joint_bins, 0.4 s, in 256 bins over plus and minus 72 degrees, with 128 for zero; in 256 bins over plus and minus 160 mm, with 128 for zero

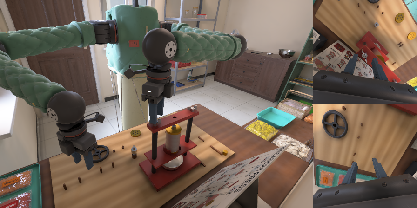R joints 85 58 -96 99 85 -80 -92, 796 -389 147, 0 1 -100, 73 68 1, 43. L joints 88 11 -83 82 87 -96 -65, 824 -147 297, 0 0 -100, -71 71 0, 42. Torso joints 731. Base. Camera 1212 -307 571, -81 33 -49, 36 93 3

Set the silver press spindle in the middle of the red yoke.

126 123 128 139 124 128 144 101 129 137 129 128 129 126 131 96 127 128 128 128
